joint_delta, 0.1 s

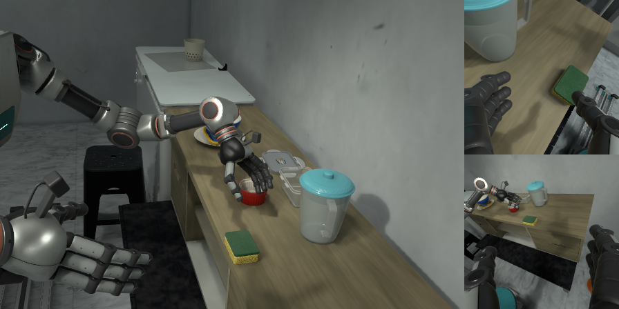R joints 15 56 21 100 -76 82 -121, 525 -415 328, 57 70 -43, 72 -68 -15, 126, tips 0 -75 145, 23 74 147, 0 74 147, -23 74 147. L joints 47 18 -22 74 -129 75 -108, 743 118 119, 48 -49 -73, -62 -78 12, 87, tips 0 53 145, 23 -51 147, 0 -51 147, -23 -51 147. Torso joints 698. Base. Camera 698 -920 717, -1 90 -43, 100 5 7

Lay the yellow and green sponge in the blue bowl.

L520472465468500500434501t500500500i500500500m500500500r500500500 B500500500
